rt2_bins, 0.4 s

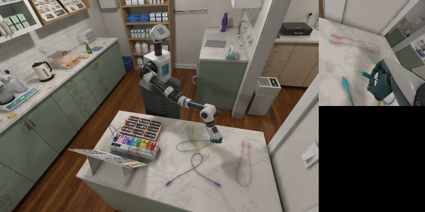R 726 -190 961, -1 0 -100, 96 -28 -1, 0, tips 17 38 106, 19 53 108, 7 45 63, -10 42 56, -22 42 51. Base. Camera 957 -834 1898, -57 46 -68, 69 72 -9

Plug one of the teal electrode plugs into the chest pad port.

0 126 128 202 132 128 159 255 127 123 131 126 133 131 128 128 131 128 128 130 128 128 128 128 128 128
